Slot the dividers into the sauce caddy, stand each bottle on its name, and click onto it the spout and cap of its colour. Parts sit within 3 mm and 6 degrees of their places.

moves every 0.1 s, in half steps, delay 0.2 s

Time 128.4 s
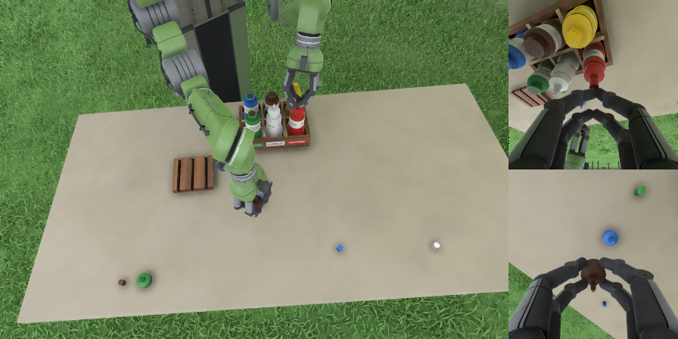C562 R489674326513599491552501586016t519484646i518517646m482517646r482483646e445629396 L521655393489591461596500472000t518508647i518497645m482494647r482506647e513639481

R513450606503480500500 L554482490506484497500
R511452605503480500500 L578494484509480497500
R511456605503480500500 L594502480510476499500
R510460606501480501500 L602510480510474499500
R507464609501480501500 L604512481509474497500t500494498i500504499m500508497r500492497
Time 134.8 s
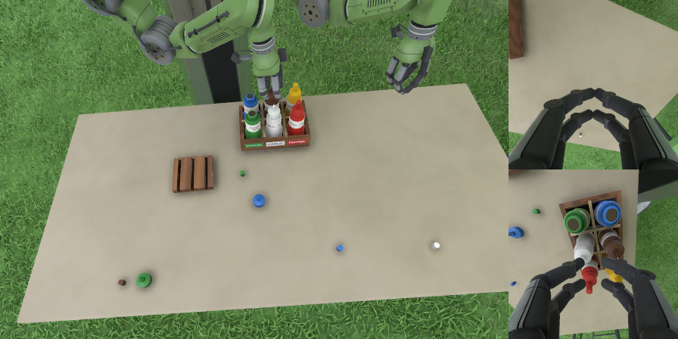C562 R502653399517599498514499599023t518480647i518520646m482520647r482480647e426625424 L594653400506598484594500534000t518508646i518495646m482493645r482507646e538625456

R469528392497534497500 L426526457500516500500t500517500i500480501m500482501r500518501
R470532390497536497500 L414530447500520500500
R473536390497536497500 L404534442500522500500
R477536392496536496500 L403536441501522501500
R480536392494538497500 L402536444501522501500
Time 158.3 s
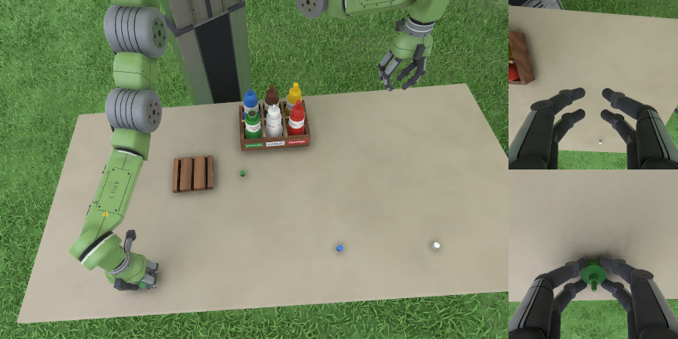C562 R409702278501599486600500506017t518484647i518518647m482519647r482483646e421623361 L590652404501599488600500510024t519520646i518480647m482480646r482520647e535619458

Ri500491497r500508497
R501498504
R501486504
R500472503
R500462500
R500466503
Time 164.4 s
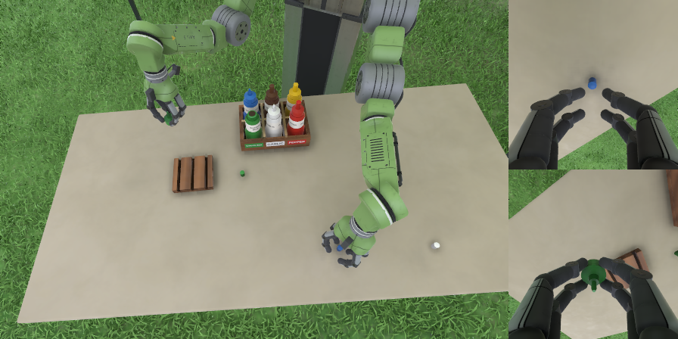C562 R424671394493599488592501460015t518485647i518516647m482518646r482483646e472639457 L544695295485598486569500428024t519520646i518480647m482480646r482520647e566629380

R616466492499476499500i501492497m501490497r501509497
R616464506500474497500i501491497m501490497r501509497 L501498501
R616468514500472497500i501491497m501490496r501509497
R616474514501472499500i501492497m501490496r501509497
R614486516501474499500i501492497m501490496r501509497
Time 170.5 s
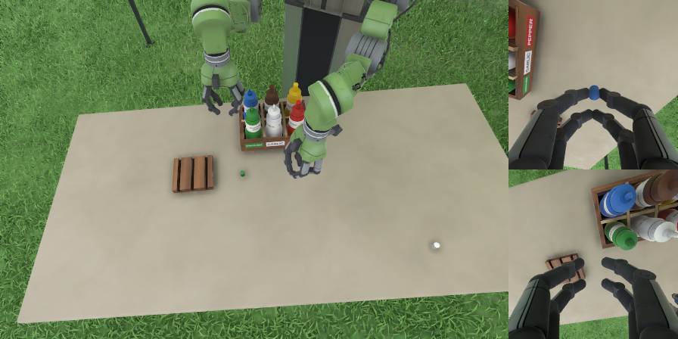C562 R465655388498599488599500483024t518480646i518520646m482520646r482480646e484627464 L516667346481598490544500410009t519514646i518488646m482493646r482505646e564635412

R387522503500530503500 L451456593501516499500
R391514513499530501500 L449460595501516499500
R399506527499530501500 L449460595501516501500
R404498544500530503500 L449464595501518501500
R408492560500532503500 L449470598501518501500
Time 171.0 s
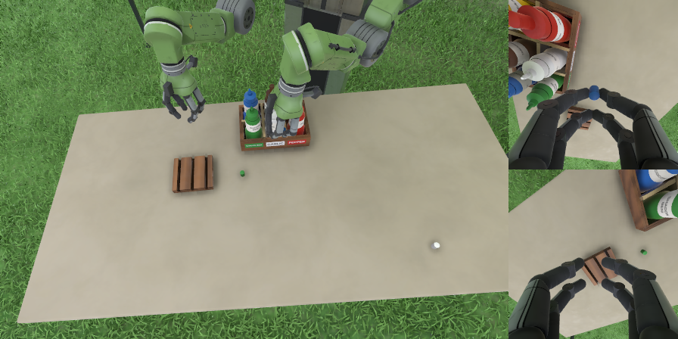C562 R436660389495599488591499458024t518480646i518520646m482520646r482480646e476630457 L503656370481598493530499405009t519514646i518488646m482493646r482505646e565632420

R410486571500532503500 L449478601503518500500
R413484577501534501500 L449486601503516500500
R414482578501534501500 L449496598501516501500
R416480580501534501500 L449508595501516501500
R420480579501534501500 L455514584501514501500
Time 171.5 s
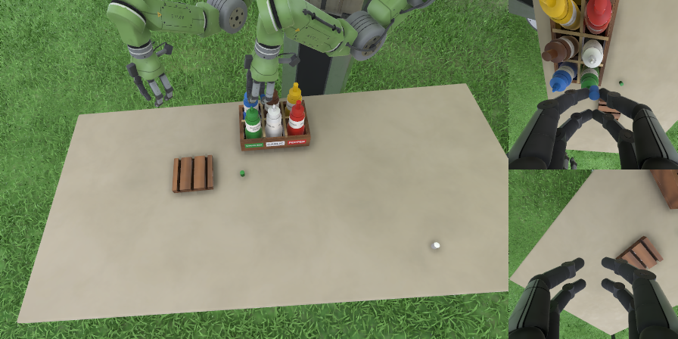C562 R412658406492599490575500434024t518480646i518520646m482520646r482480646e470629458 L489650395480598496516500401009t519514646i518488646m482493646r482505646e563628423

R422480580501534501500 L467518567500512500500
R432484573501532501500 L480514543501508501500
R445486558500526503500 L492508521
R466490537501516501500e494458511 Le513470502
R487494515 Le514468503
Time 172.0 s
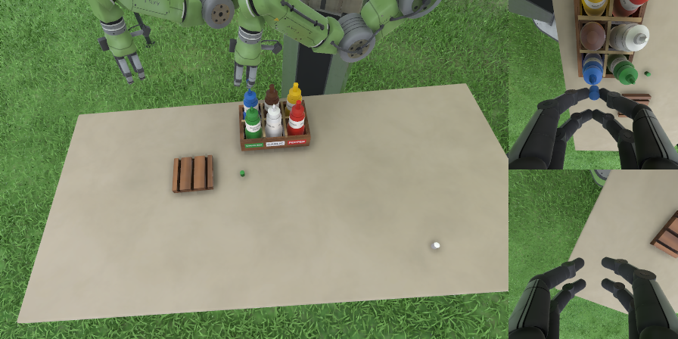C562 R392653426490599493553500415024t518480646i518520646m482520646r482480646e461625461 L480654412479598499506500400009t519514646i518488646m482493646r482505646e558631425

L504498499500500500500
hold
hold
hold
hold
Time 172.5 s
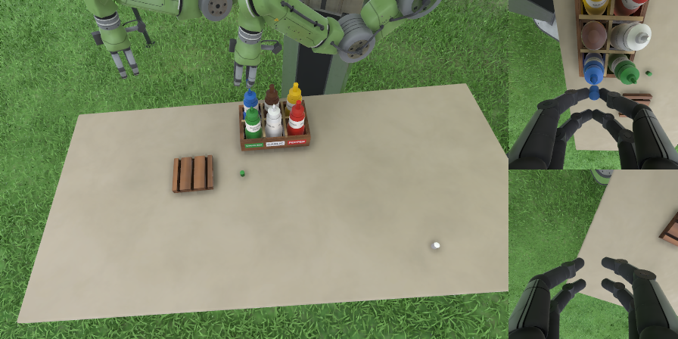C562 R388653429489599494549500413024t518480646i518520646m482520646r482480646e460620462 L480653412479598499506500400009t519514646i518488646m482493646r482505646e558631425

R506498500 L504500499
hold
hold
hold
hold
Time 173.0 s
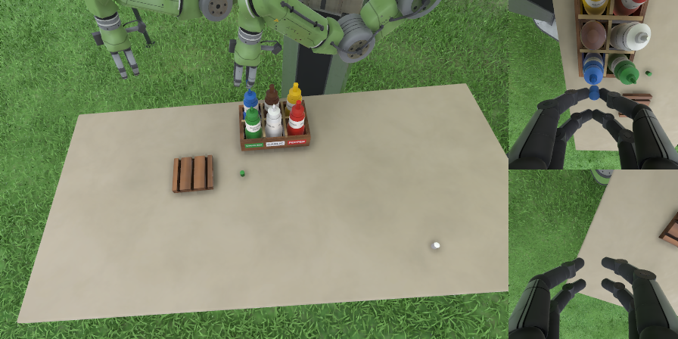C562 R389653428489599494549501413024t518480646i518520646m482520646r482480646e460620462 L480654412479598499506500400009t519514646i518488646m482493646r482505646e558632425

L503510503500500497500
L501518504500500494500
L503522503
L501520501501500499500e503502500
L503520503501500499500e504502499
L504518502t500495499i500507498m500507497r500493497e506504500
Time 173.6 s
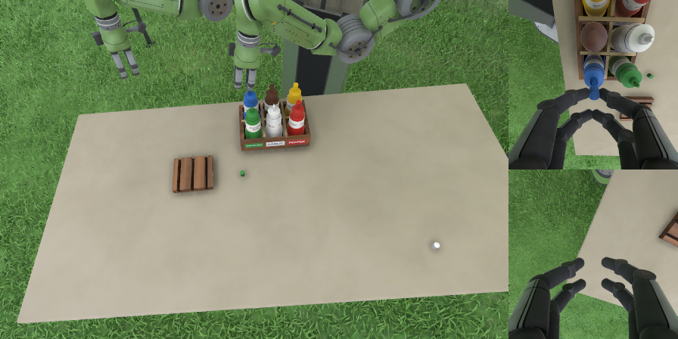C562 R389653428489599494549501413024t518480646i518520646m482520646r482480646e460620462 L480657412482598499506500400009t519514646i518488646m482493646r482505646e558632425

L503514500t500498499i500502499m500502499r500498499
L503506500t500501500i500499500m500499500r500501500
Lt500501500i500499500m500499500r500501500
L501498501t500502500i500498500m500498500r500502500
L501496501t500503500i500498500m500498500r500502500
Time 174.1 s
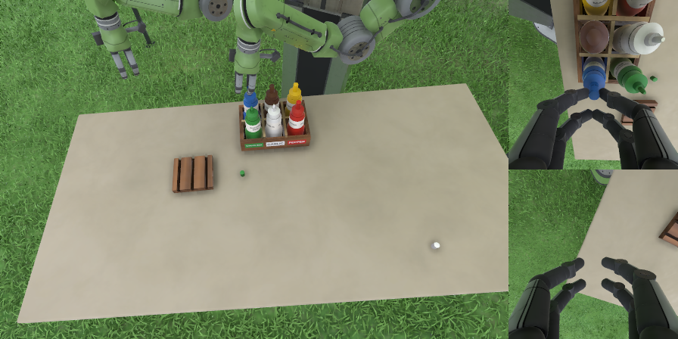C562 R389653428489599494549501413024t518480646i518520646m482520646r482480646e460620462 L480661412483598500506501400011t519514646i518487646m482493646r482506646e559633425

L503494500t500506500i500495500m500493500r500507500
L504490502t500504500m500490500r500511500
L503484500t500497500i500502500m500503500r500497500
L503478500m500504500r500496500
L504476499m500504500r500495500
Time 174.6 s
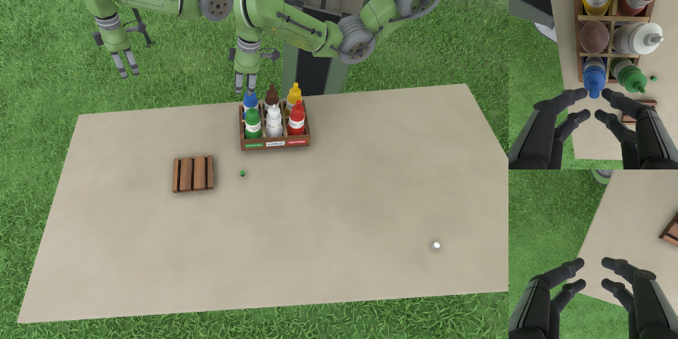C562 R389653428489599494549501413024t518480646i518520646m482520646r482480646e460620462 L480660412483598500506501400021t519520646i518483646m482487646r482512646e559633425

Re500502500 L504480499t500495500i500504500m500505500r500495500e500482500
L503488500t500496500i500504500m500505500r500495500
L501494501t500496500i500504500
L504496502t500495500i500504500m500504500
L504498502i500504500
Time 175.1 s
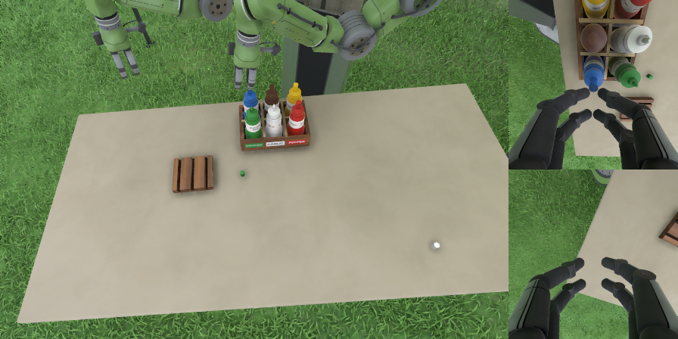C562 R389652428489599494549501413024t518480646i518520646m482520646r482480646e460620462 L480655412483598500506501400009t519513646i518488646m482492647r482507647e558629425

L503504500t500495500i500504500
L501506501t500495500i500505500
L501508501t500498499i500503499m500506498r500494498
L501514501t500495497i500509496m500512495r500489495
L503520500t500497498i500506497m500508497r500492497
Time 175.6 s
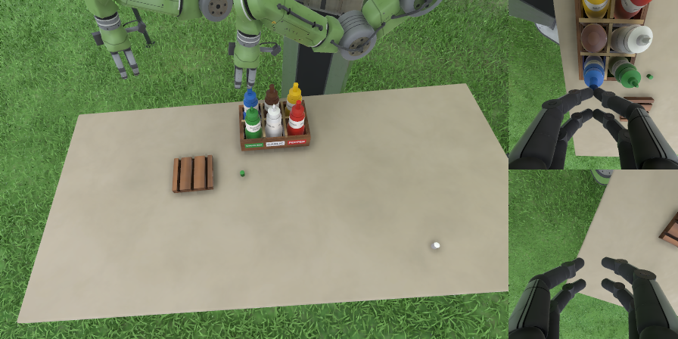C562 R389653428489599494549501413024t518480646i518520646m482520646r482480646e460620462 L480656412483599500506501400000t519507647i518493647m482493648r482507648e558629425

L504528502t500494498i500509496m500512495r500487495
L504536499
L504538499
R502502496 L503534500
R517512481499492501500 L503516500
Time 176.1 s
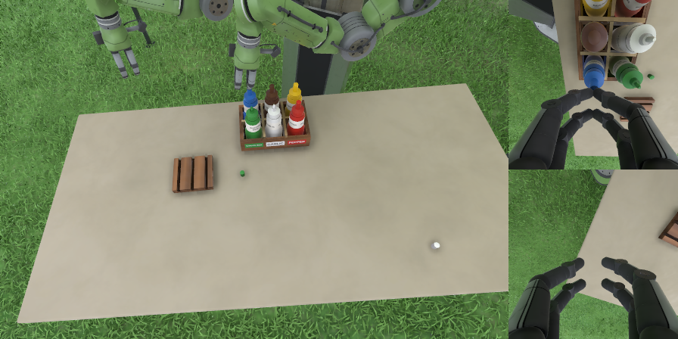C562 R389652429489599494549500413024t518480646i518520646m482520646r482480646e460620462 L480657412482598499506500400000t519506646i518492646m482494647r482505648e558631425

R538522461499482501500 L504494499
R561530445499474501500 L509478492
R577534436499468501500 L515464481500498503500r500489495
R585538433499464501500 L528468465500496503500t500500498i500503498m500506496r500495496
R588538430499464501500 L540480446500496503500t500508500i500493500m500495498r500506498
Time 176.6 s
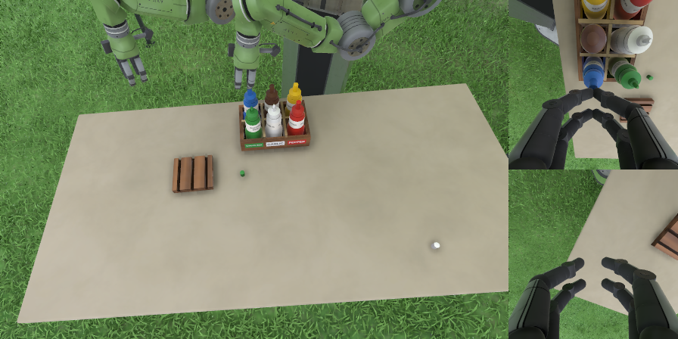C562 R396657422489599492558500418024t518480646i518520646m482520646r482480646e465624462 L480656411484599499506500400000t519506646i518494646m482494648r482505648e558629425

R587540432499464501500 L550496428499496501500t500513500i500487501m500487499r500514499
R587540432497464500500 L557506412500494500500t500512501i500487501m500487500r500514500
R587538432497464500500 L562514405500494500500
R587536432496464501500 L565518405500494500500
R588536433496464501500 L567524408497494500500i500498500m500498500
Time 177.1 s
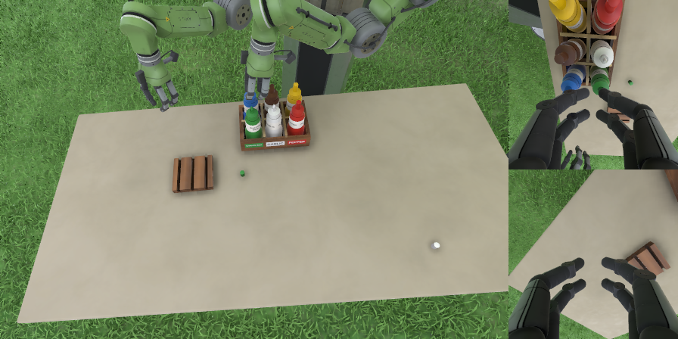C562 R418667404490599489581501441024t518480646i518520646m482520646r482480646e475630463 L490652396482598499510501400017t519517646i518484646m482485646r482515646e564627424

R589536434497464500500 L567526411497494500500
R588536433497464500500 L567532414497494500500
R587536432496464498500 L565534411499492499500
R587538432496464498500 L563536410499492499500
R585538433496464498500 L565536411499494499500
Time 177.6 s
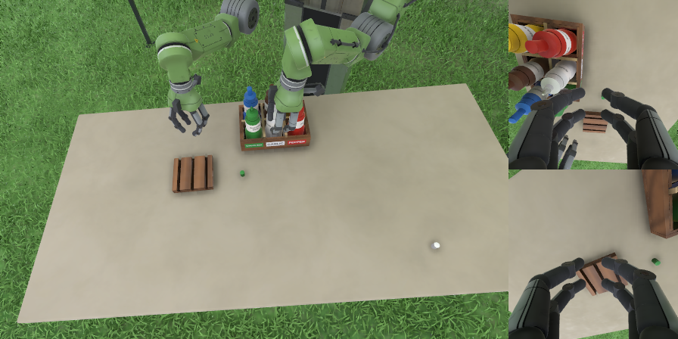C562 R440677386494599484595501469024t518480646i518520646m482520646r482480646e479634462 L507658372481598498514501401024t519520647i518480646m482480647r482520647e568629423

R585538433496464498500 L566536413497494500500
R585538433496464498500 L569534416497494500500
R584538434496464498500 L576530423497494500500
R579538436497466500500 L584528429497494500500
R565534447497472500500 L589528434499492501500
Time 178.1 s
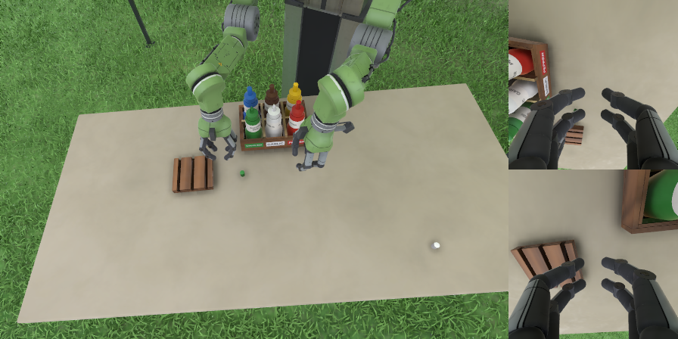C562 R462687368500598481600500501024t518480646i518520646m482520646r482480646e481636454 L524668349481598497520501402024t519520647i518480646m482480647r482520647e568632416

R548526460496480498500 L592526437499492499500
R525514479496488498500 L592526440499494499500
L592524443499494499500
L595522443497492500500
L596522445497492500500
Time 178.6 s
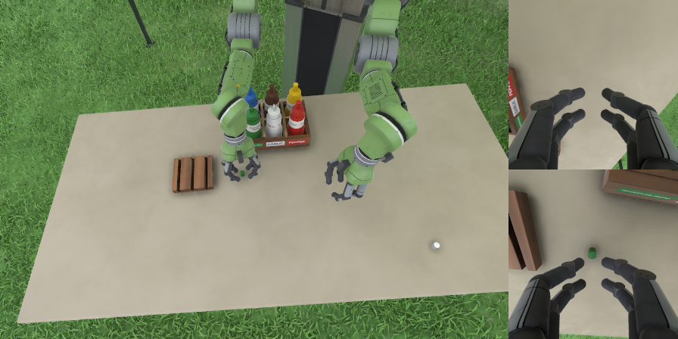C562 R478695356504598480597500523024t518480646i518520646m482520646r482480646e483636445 L547675331481598496526501403024t519520647i518480646m482480647r482520647e570632408

L595522443499494499500
L595524443499494499500
L596526445499494499500
L598528449499492499500
L596528450499492499500
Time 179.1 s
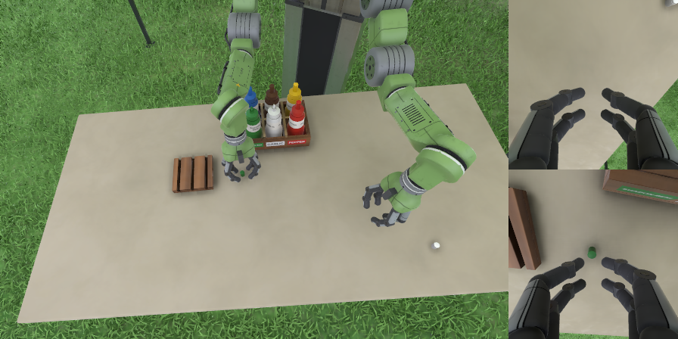C562 R478695356505598480597500523024t518480646i518520646m482520646r482480646e483636445 L571682316480598495531501405024t519520647i518480646m482480647r482520647e576631396

L595528452497494500500
L593530453497494500500
L590534459497494497500
L574530465497494497500
L553522475
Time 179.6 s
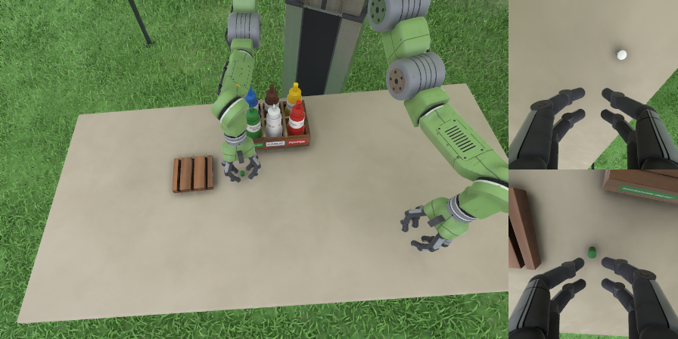C562 R478695356505598480597500523024t518480646i518520646m482520646r482480646e483636446 L597690303480598493537501407024t519520647i518480646m482480647r482520647e587626381

L527510488
L509502497
hold
hold
hold
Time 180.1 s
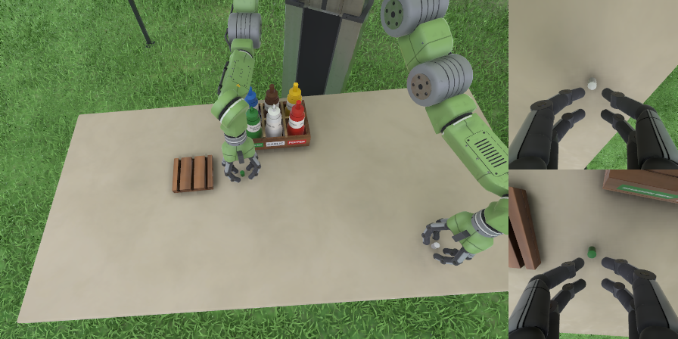C562 R478695356504598480597500523024t518480646i518520646m482520646r482480646e483636446 L609695297481598492539500408024t519520647i518480646m482480647r482520647e594621373

hold
L497498503
R497498503 L496496504
hold
hold
hold
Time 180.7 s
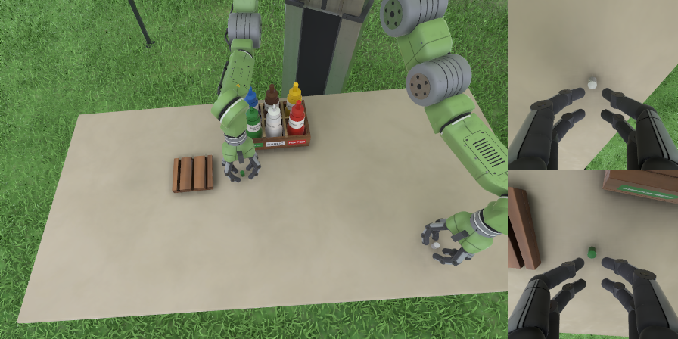C562 R477695356504598480597500523024t518480646i518520646m482520646r482480646e483636446 L609695297481598492539500408024t519520647i518480646m482480647r482520647e594621374

R498516504e500514497 Le501510499
R498530504t500502500i500498500m500498500r500502500
R498528504501500499500t500505500i500495500m500495500r500505500
R499514501
R500510503t500505500i500495500m500495500r500505500
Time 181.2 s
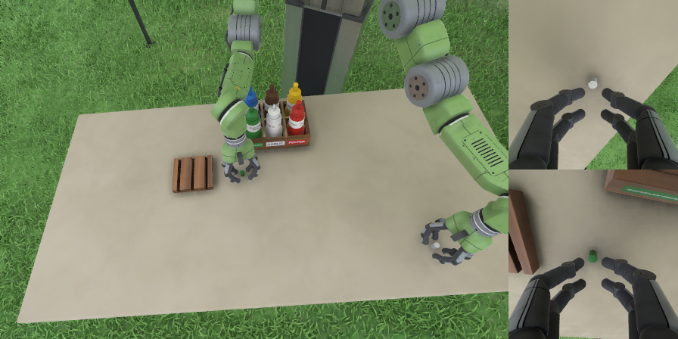C562 R477699356504598480597500523024t518480646i518520646m482520646r482480646e483638446 L608695297481598492539500408024t519520647i518480646m482480647r482520647e593623374

R500506503t500505500i500495500m500495500r500505500
R500504503i500495500m500495500r500505500
Rt500499500i500500499m500495500r500505500 L500498503
Rt500499500i500500499m500495500r500505500
R499502501m500495500r500505500
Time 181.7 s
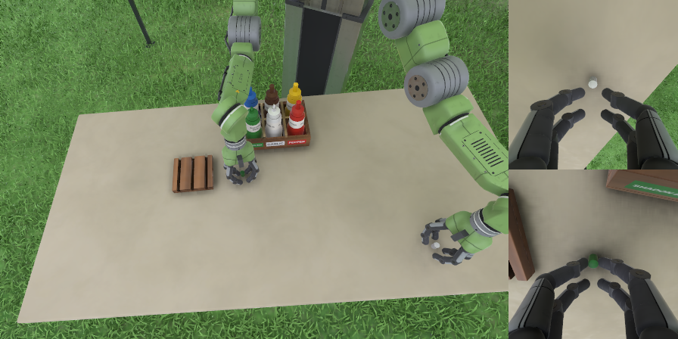C562 R477701356505598480597500523012t518487647i518515647m482513647r482488647e483638445 L608695297481598492539500408024t519520647i518480646m482480647r482520647e593622374

R499502501m500495500r500505500
Rt500501500m500497500r500502500
Rt500505499i500495499m500495498r500505498
R500494503t500503500i500499501m500497500r500503500
R501474507t500501499i500500501m500498499r500502499
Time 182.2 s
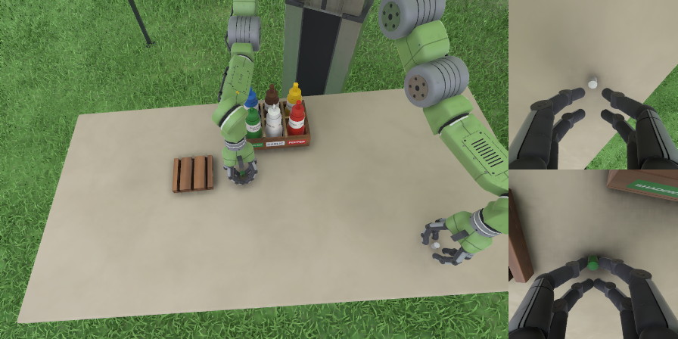C562 R477702356505598480597500523013t518485647i518515646m482507647r482493647e483638445 L608695297481598492539500408024t519520647i518480646m482480647r482520647e594622374

R504450516t500504498i500495498m500493497r500507497
R508426528t500507497i500489495m500489494r500511494
R513412543t500506498m500489495r500511495
R514402553t500506498
R515398557
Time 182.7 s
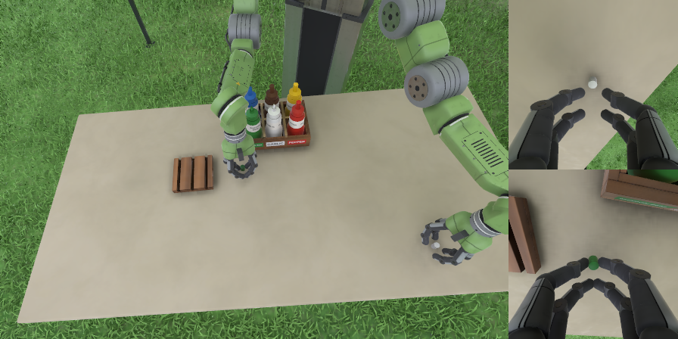C562 R478693359505598480597500523010t518488646i518514646m482506646r482494647e483638448 L608695297481598492539500408024t519520647i518480646m482480647r482520647e594622374

R514396558i500492497
R513398560
R514404561
R515414560
R515436557
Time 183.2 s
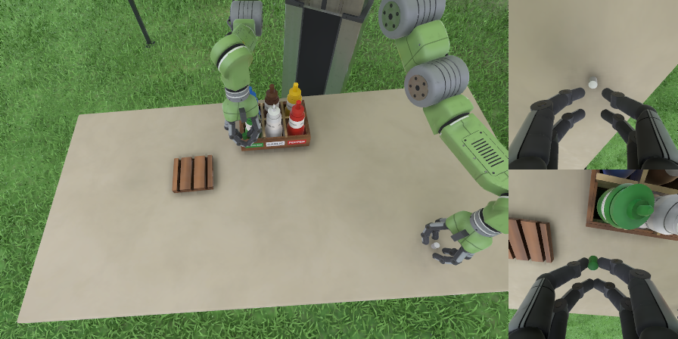C562 R482667373505598479597500523010t518488646i518513646m482506646r482494646e484633458 L609695297481598492539500408024t519520647i518480646m482480647r482520647e594622374

R517458556
R517482553
R517500547
R512506530
hold
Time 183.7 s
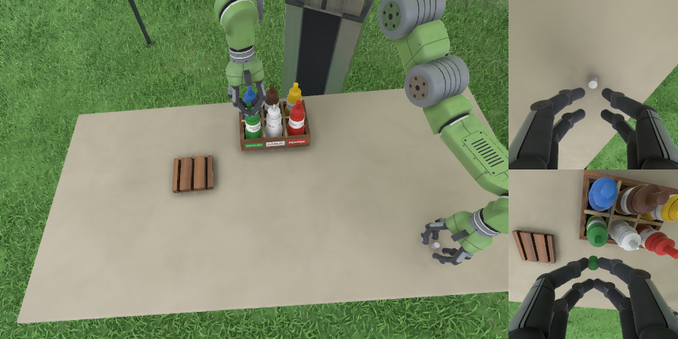C562 R486653387505598480597500523009t518488646i518513646m482506646r482494646e486628468 L608695297481598492539500408024t519520647i518480646m482480647r482520647e594622374

hold
hold
hold
R498500504
hold
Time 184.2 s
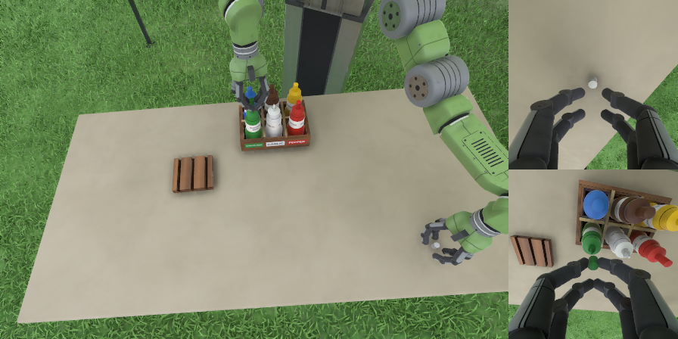C562 R488654390505598480597500523009t518488646i518513646m482506646r482494646e486628471 L608695297481598492539500408024t519520647i518480646m482480647r482520647e594622374

R498500504
hold
hold
R497510503499502501500
R497518503
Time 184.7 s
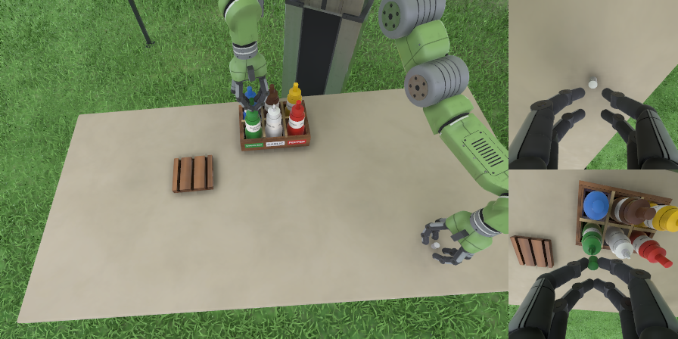C562 R487654390505598480597500523009t518488646i518513646m482506646r482494646e486628471 L608695297481598492539500408024t519520647i518480646m482480647r482520647e594622374

R497520503497500500500
R499520501
R499520501
R500518503t500505498i500494498m500492497r500508497
R498514504t500502499i500498499m500497499r500503499
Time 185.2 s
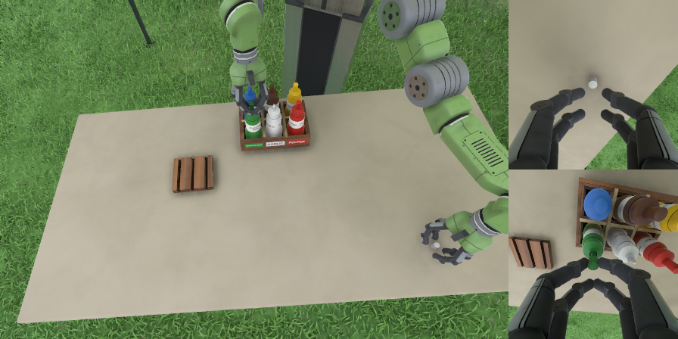C562 R487658390505598479597500523009t518488646i518513646m482506646r482494646e486631472 L608695297481598492539500408024t519520647i518480646m482480647r482520647e594622374

Rt500499500i500501500m500501500r500499500
Rt500498500i500501500m500501500r500499500
Rt500498500i500502500m500502500r500498500
R499498501t500497500i500502500m500502500r500498500
R499496501t500495500i500506500m500507500r500493500
